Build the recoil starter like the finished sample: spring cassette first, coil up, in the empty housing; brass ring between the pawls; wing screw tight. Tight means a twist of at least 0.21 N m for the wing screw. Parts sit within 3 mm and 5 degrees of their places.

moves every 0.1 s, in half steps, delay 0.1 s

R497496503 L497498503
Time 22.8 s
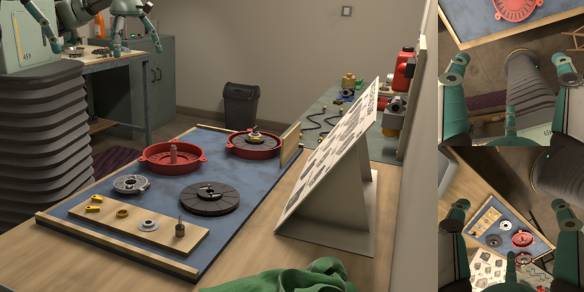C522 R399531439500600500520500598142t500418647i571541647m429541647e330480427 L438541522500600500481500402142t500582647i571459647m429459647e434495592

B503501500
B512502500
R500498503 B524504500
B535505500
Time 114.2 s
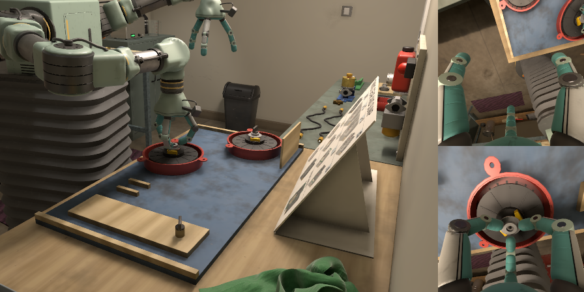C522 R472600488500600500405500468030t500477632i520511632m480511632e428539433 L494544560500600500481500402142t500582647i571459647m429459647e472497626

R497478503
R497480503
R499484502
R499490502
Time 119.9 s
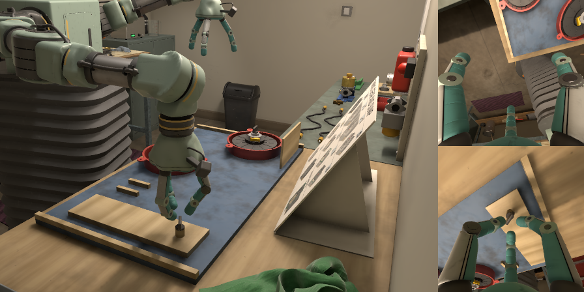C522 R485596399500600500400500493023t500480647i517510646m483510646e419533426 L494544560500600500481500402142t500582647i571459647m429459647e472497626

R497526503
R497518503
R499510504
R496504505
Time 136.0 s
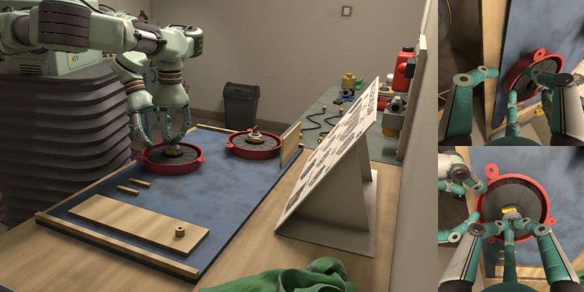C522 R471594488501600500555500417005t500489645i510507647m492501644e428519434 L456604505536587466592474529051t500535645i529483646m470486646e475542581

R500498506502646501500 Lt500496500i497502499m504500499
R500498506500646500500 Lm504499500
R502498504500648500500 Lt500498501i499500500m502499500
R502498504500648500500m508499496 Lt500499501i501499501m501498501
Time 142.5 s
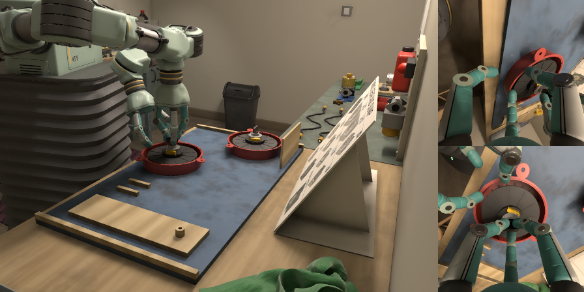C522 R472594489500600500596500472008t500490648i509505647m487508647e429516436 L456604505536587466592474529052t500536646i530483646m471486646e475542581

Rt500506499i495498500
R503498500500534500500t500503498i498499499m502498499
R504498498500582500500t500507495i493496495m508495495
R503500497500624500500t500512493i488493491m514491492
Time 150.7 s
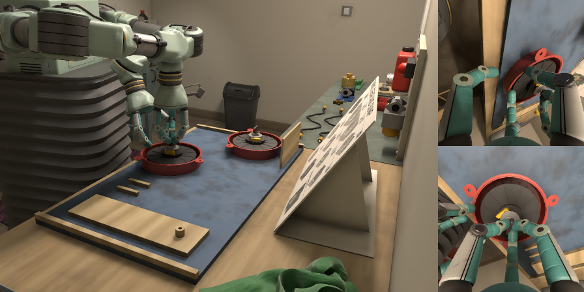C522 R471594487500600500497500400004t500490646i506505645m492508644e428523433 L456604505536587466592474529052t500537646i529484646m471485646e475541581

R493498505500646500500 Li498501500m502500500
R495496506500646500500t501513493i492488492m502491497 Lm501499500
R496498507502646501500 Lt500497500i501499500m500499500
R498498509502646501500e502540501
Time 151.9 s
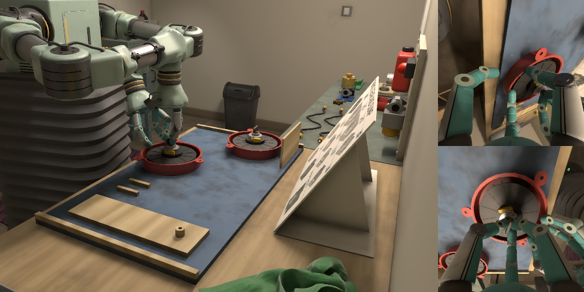C522 R471594488500600500452500588004t500489646i506504645m492507644e427541434 L456604505536587466592474529052t500537646i528484646m471485646e475541581

R505498504500646500500 Li500501500m501499500
R505498504500646500500t501516491m498493499 Lt500494500i497502499m504501499
R504498501500646500500t501516491 Lt500492499i494504498m507502498
R504498501500620500500t501516491m498492499 Li495503499
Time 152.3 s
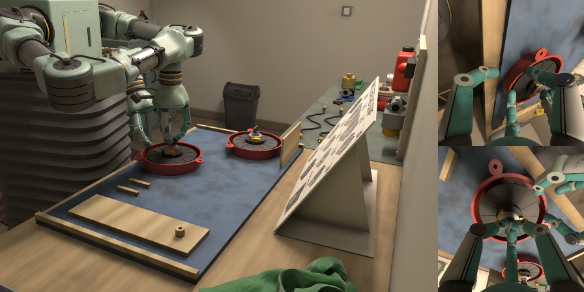C522 R471595489500600500536500593004t500489647i506504645m491507644e428547435 L456604505536587466592474529050t500537646i527485645m472485645e475541581

R502498501500574500500t501516491 Lt500493500i498501500m504501500
Rt501516491 Lt500495500i502499501m500499501
Rt501516491 Lt500496500i503498501m499498501
Rt501516491 Lt500497500i504497501m498497501
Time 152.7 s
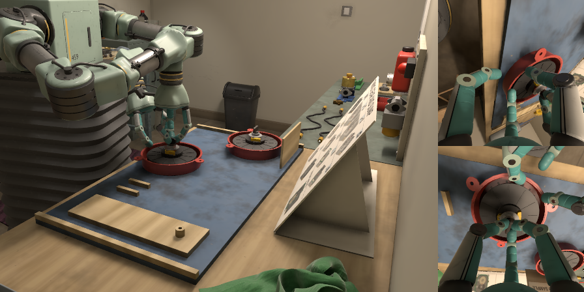C522 R472595489500600500572500569004t500489647i506504645m491507644e428552437 L456604505536587466592474529047t500536646i525486645m474487645e475541581

R500498503500500500500t501516491 Lm497497501
Rt501516491m498492499 Lt500498501i503498501
Rt501516491 Lm497497501
Rt501509496i497494497m499497500 Lm498497501
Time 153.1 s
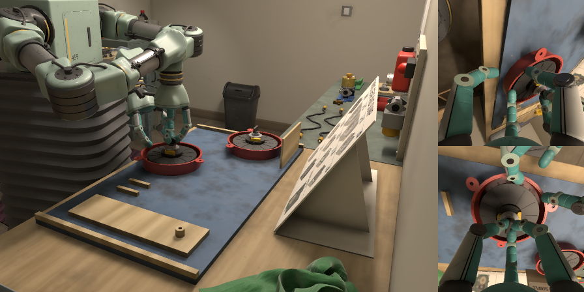C522 R472595489500600500572500569004t500489647i506504645m491507644e428552437 L456604505536587466592474529052t500537646i529483646m471485646e475541581

R502496501t500501500i500499500m501500500 Lm499498501
R502492501t500498500i501501500m499501500 Lt500496500i499501499m501499500
R502484504t500497500i503501500m497501500e504484498
R500478503500474500500t500497499i504501500m496501500e505466494
R499474502500428500500t500493499i508504500m492503500e505452491
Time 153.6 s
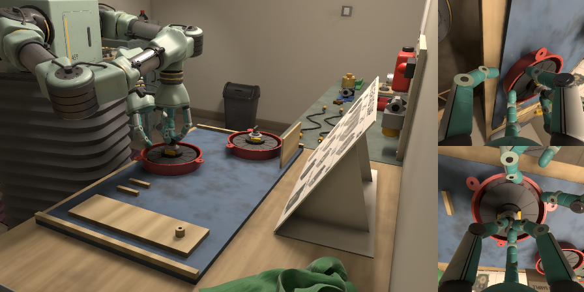C522 R472593489500600500572500569009t500485647i508505645m490508644e428549436 L456604505536587466592474529052t500537646i528484645m471485646e475541581

R497478500500384500500i508504501m494502501e501450487 Lt500496500m502499500
R498484499500362500500i507504501m496502502e499452489 Li499500500
R498490499500356500500t500499500m498501502e498458490
R498494499500354500500 Lt500495500m502500500
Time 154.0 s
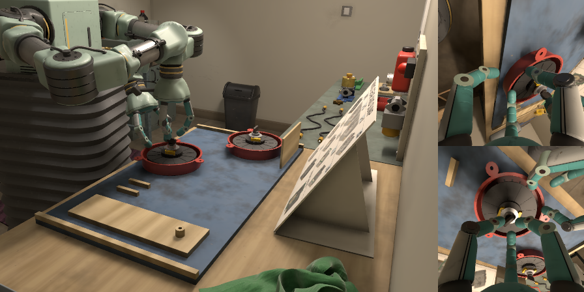C522 R472590489500600500515500599024t500479646i516510646m483510646e428541434 L456604505536587466592474529051t500537646i527484645m471485646e475541581

R499496502500354500500m499500500
R499498502500354500500
R499498502500354500500
R497498500500354500500 Lt500496500i501500500m501499500
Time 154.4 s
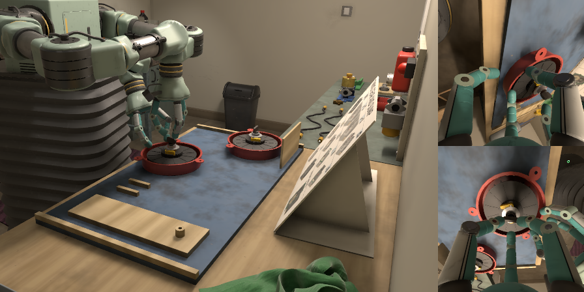C522 R472590488500600500434500575026t500479646i517510646m482511646e428534434 L456604505536587466592474529051t500537646i527484645m471485646e475541581

R497498500500354500500
R497498500500354500500i501500500
R498498499500354500500
R498498499500354500500
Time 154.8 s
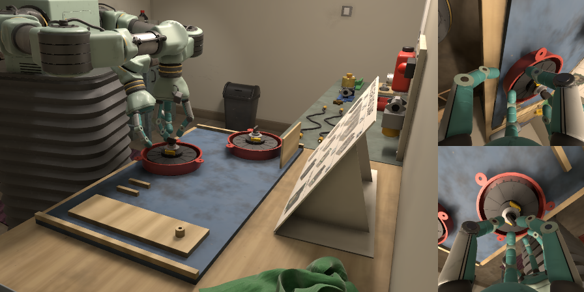C522 R471590488500600500400500498026t500479646i518510646m482511646e428528433 L456604505536587466592474529051t500537646i527484645m471485646e475541581

R498498499500354500500 Li499500500m502500500
R497498500500354500500
R497498500500354500500 Lt500495500
R497498500500354500500
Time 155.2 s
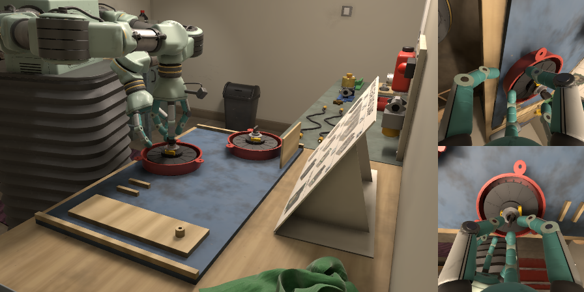C522 R471590488500600500437500422026t500479646i518510646m482511646e428523433 L456604505536587466592474529051t500537646i527484645m471485646e475541581

R497498500500354500500
R497498500500352500500 Lt500496500i501500500m501499500
R499498502500352500500
R500498500500354500500
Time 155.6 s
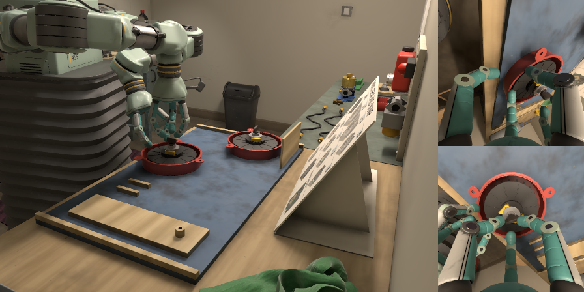C522 R470590488500600500519500402026t500479646i518510646m482511646e427518434 L456604505536587466592474529051t500537646i527484645m471485646e475541581

R500498500500354500500
R498500499500354500500 Li499500500m502499500
R497508500500380500500 Lm502500500
R497516500500426500500 Lt500495500
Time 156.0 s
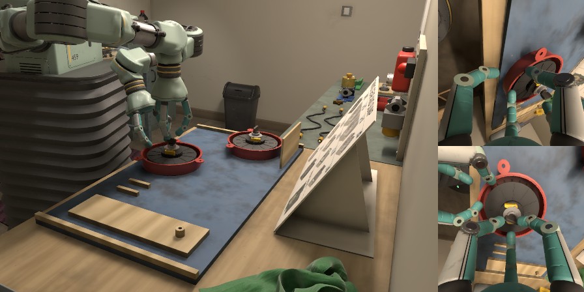C522 R471590487500600500582500442026t500479646i518510646m482511646e427515434 L456604505535587466592474529051t500537646i527484645m471485646e475541581

R499522502
R500522503 Lt500496500
R500516503t500505500i496498500m504498500 Li501500500m501499500
R500508503
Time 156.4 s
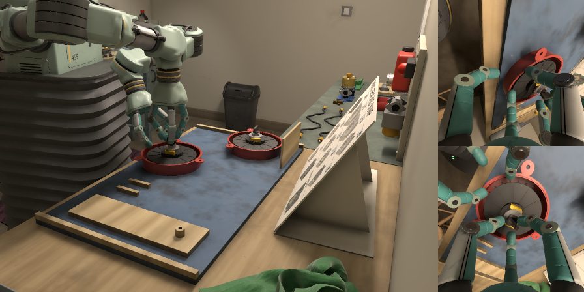C522 R470593487500600500596500472026t500479646i518510646m482511646e428515434 L456604505535587466592474529051t500537646i527484645m471485646e475541581

R500502503t500505500m504498500
Rt500501500i496498500m504497500
Rt500499500
Ri496498500m504497500 Li499500500m502500500
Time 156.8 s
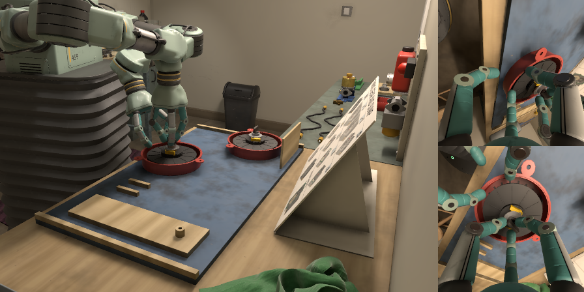C522 R470594488500600500596500472016t500483647i514508646m487508646e428516435 L456604505536587466592474529051t500537646i527484645m471485646e475541581

Ri496498500m504498500 Lt500495500
R500498503i496498500m504498500
Ri501500500m504498500
Rt500512494i486492491m514492491
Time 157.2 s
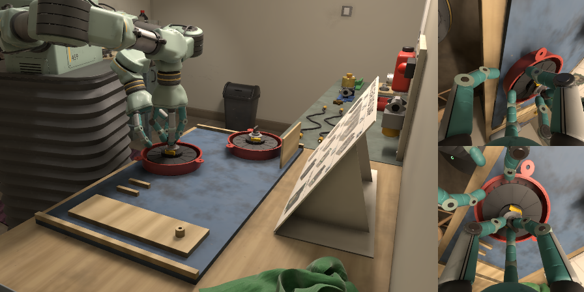C522 R471594488500600500596500471012t500482647i511506647m490505647e428516435 L456604505535587466592474529051t500537646i527484645m471485646e475541581

R500500503500526500500t500524487i473484479m527485478 Lt500496501i501500501m501499500
R499498504500572500500t500527483i468482472m531483471
R498498506500616500500t500523484i467482469m533483468
R498496506500640500500t500520487i468481471m529487475 Lt500497500i501499500m500498500
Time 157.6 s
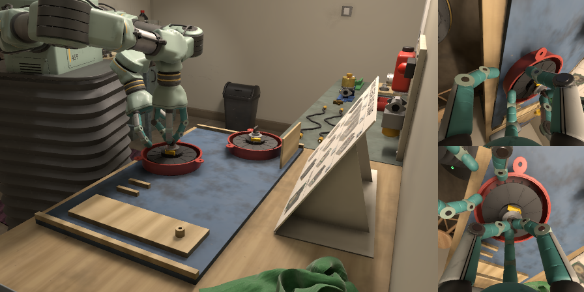C522 R470595488500600500581500442001t500491642i509505645m494500644e428518434 L456604505536587466592474529051t500537646i528484646m471485646e475541581

R499496507500646500500t500519488i469481472m528488476
R500496506500646500500t500519487i469480471 Li502499500m499498500
R500496506500646500500t500520487i468480470m529488475 Lt500498500
R500496506502646501500t500521485i467479467m531487472 Lt500497500i500501500m500499500
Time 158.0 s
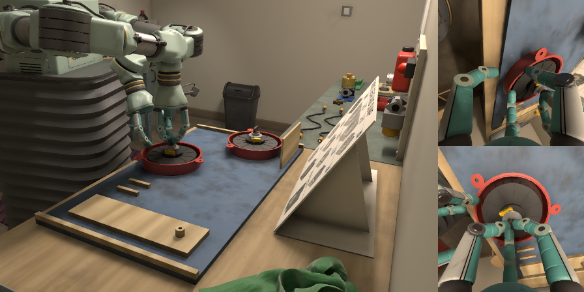C522 R471595488500600500519500402001t500491642i509505645m494500644e428521434 L456604505536587466592474529053t500537646i529483646m471485646e475541581

R500496506500646500500 Lt500495500i497502499m503501500
R502496504500646500500m531486470 Lt500491499i493504498m507503499
R502496504500646500500 Li493504498m508503498
R502496504500648500500 Lt500492499i496502499m506501499
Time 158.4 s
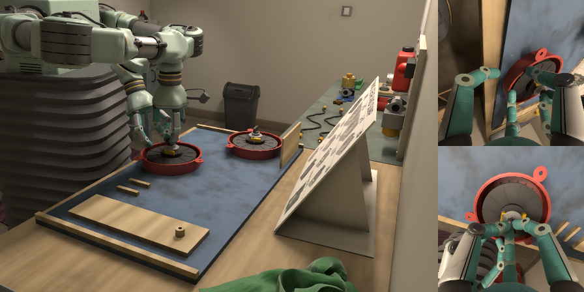C522 R471595489500600500437500422000t500491642i509505645m494500643e428526434 L456604505536587466592474529047t500537645i525486645m473486645e475541581

R502496504500648500500 Lt500494500i501499500m501499500
R503496503500646500500 Lt500496500i503498501m498497501
R502496501501646498500 Li504497501m497497501
R502496501501646498500i467479468 Lt500497500i504498501
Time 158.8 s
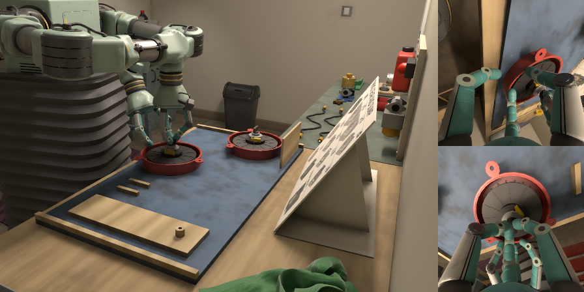C522 R472595488500600500400500509001t500491642i509505645m494500643e428533434 L456604505536587466592474529047t500536645i525485645m474487645e475541581

R502496501500646500500 Lt500498501i503498501m497497501
R502496501500646500500 Li503498501m498497501
R500496500500646500500 Lm498497501
R500496500500646500500 Lt500497500i501500500m500498500
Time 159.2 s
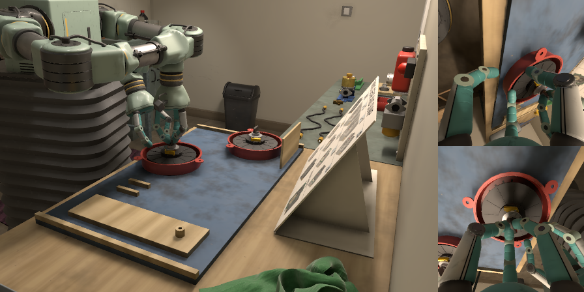C522 R472595488500600500443500582001t500491643i509505645m494499643e428539434 L456604505536587466592474529052t500537646i529483646m472486646e475541581

R497496500500646500500 Lt500496500i499501499m501499500
R497496500500648500500e499548510 Lt500495500i497502499m502500500
R497496500500648500500 Lt500493500i495502499m504501499
R497496503500648500500 Li496502499m505501499
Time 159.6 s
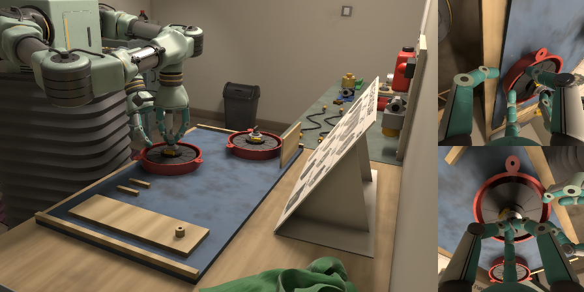C522 R472595487500600500526500596001t500491643i510504645m495500643e427547434 L456604505536587466592474529050t500537646i526485645m473486645e475541581

R497496503500646500500i465482468 Lm503500500
R496496505500646500500 Lt500495500i501500500m500499500
R496498505499620502500 Lt500496500i503499501m499498501
R498498506499574502500 Lt500496500i504498501m498497501
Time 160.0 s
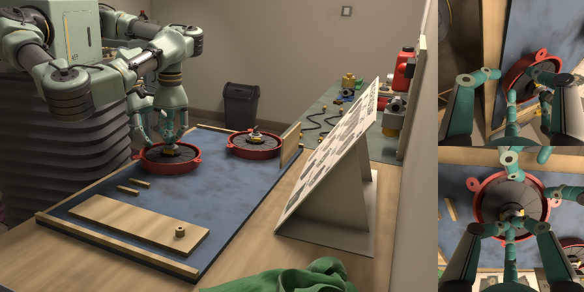C522 R471595487500600501589500545001t500490643i514501645m498500642e426554436 L456604505536587466592473529048t500537646i525486645m474486645e475541581

R499498507 Lt500497500m497497501
R501498508498508499500 Li502498501
Rm526485473 Lm499499500
R501500508500502500500 Lt500493500i497502499m503501499
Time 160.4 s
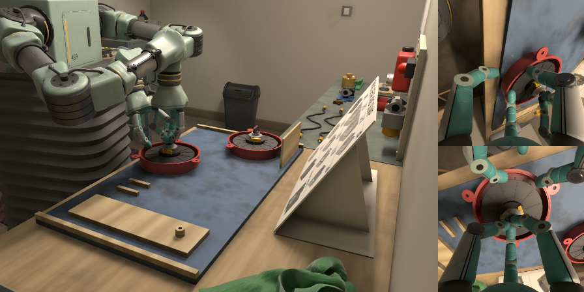C522 R471594487500600500595500532001t500490643i515500645m499500642e426554436 L456604505536587466592473529053t500538646i528483646m472484646e475541581

Lt500491499i494504498m506503498
Lt500490499i493504498m507504498
R503500508500492500500t500520487i465485472m522487478 Lt500491499i497502499m504502499
R503498508500476500500t500506495i481494487m507496492 Lt500493500i501499501m499499501
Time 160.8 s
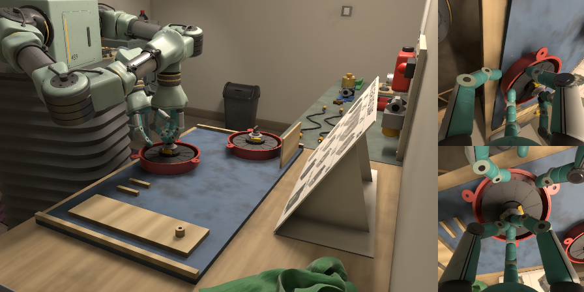C522 R471595487500600501595500532001t500490643i515500645m499500642e426555436 L456604505536587466592473529044t500537646i523487644m477487644e475541581

R502498510500464500500t500490502i502505499m486508503 Lt500495500i504498501m497498501
R501498508498462499500t500485504i510510502m479513505 Lt500496500i505497501m496497501
R501498508498470499500t500484504i511512502 Li504498501m496497501
R496498507499482502500t500486503i507512502 Lt500499501i506497501m494496501
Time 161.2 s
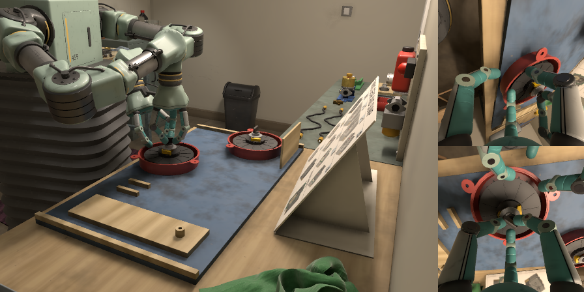C522 R472595487501600500587499549023t500479645i519505646m485508645e427553436 L456604505536587466592473529049t500537646i526485645m474485645e475541581

R498494506t500491502i502507501
R499486504500496500500t500497500i499503500 Lt500499502i503498501
R500472503t500503500i499500500m499501500
R500458500t500505499 Lt500497501
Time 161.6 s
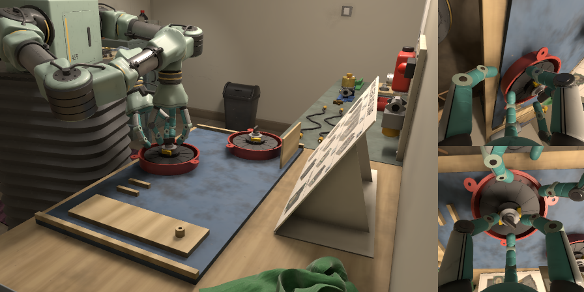C522 R471593488500600500584500554040t500470647i523514647m477513647e427551436 L456604505536587466592473528057t500538647i531482647m469482646e475541581

R500442500 L500512506t500496501
R498432499 L500502506e504500511
R498434499 L502484510t500496501e508474515
R498446499 L504458520t500496500e512456523
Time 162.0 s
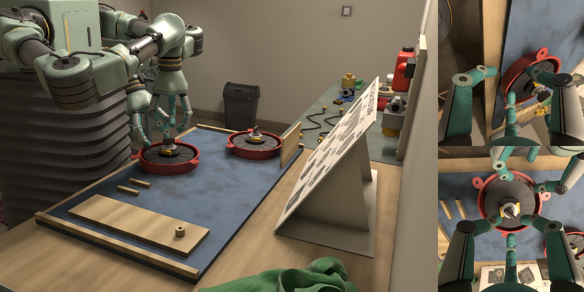C522 R471584488500600500584499554037t500473647i523513647m477513647e428546436 L456604505535587466592474528057t500537647i531482647m469482646e475541581

R497462500 L513436543502500510500e518446550
R497474503 L523426571506500511500t500501499
R496484505 L530436582515500516500
L527454569523500523500
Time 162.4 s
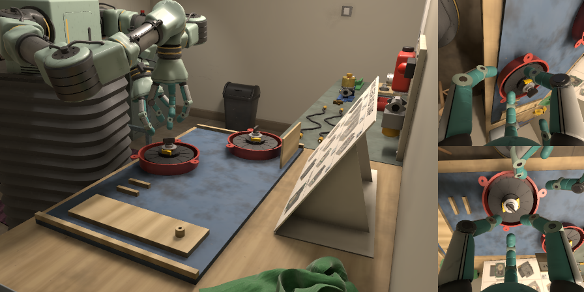C522 R471578487500600500584500554037t500473647i523513647m477513647e429541435 L459595513530590469593478528055t500535647i531482647m469482646e478532587

R497496503 L519470546524500524500t500501500
L512482526521500521500
L504488514514500512500
hold
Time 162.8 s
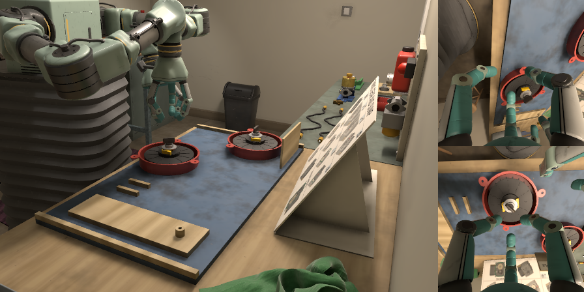C522 R471577487500600500584500554037t500473647i523513647m477513647e429540435 L462590521517597482596488525056t500536647i531482647m469482646e479525596

L499496504502500501500
hold
hold
hold
